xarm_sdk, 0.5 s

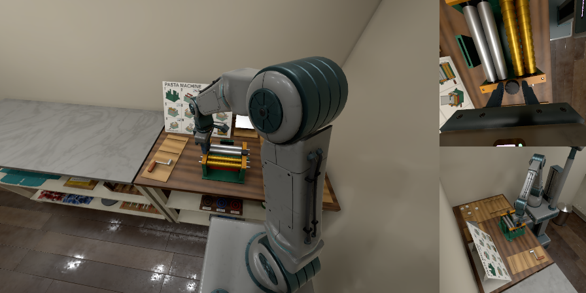R 426 284 146, 1 0 -100, -99 11 -1, 39. Base. Camera 1 161 658, 65 9 -75, 14 -99 0
arm.set_servo_cartesian([425.7, 284.0, 146.1, -179.7, 0.0, -96.4])
arm.set_gripper_position(299)
base.move(0.0, 0.0, 0.0)

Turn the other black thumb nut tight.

arm.set_servo_cartesian([425.9, 283.3, 145.9, -179.9, -0.5, -41.3])
